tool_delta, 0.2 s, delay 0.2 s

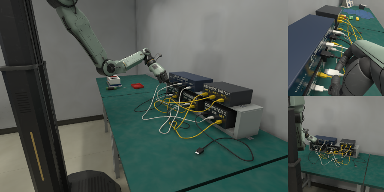R 156 264 1143, 45 89 12, 23 1 -97, 2, tips 22 41 128, 24 70 130, 8 54 76, -13 51 68. Base. Camera 1211, -1 30 95, 100 2 0

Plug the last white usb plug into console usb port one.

R509501507499500503498t502512495i502489494m500500500r500500500
